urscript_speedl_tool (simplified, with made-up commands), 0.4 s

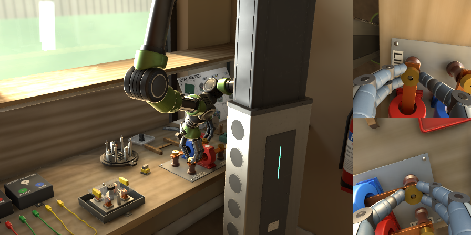R 116 631 1493, 6 100 4, 84 -7 54, 17, tips 0 -18 144, 12 15 146, -12 19 146. L 52 631 1295, 4 100 -6, -71 6 71, 18, tips 0 17 144, 12 -17 146, -12 -19 146. Base. Camera 702, 0 33 94, 100 1 0

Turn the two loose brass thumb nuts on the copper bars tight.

right: speedl(in_tool([0.004, 0.002, 0.001, 0.00, -0.08, 1.44]), a=5)
right: rq_move(250)
right: set_thumb([0.000, -0.002, 0.004])
right: set_index([0.000, 0.000, 0.000])
right: set_middle([0.000, -0.001, -0.003])
left: speedl(in_tool([-0.003, -0.002, 0.001, 0.01, 0.07, 1.45]), a=5)
left: rq_move(248)
left: set_thumb([0.000, 0.000, 0.000])
left: set_index([0.000, 0.000, 0.000])
left: set_middle([0.000, 0.000, 0.000])
set_base([0.000, 0.000, 0.000])
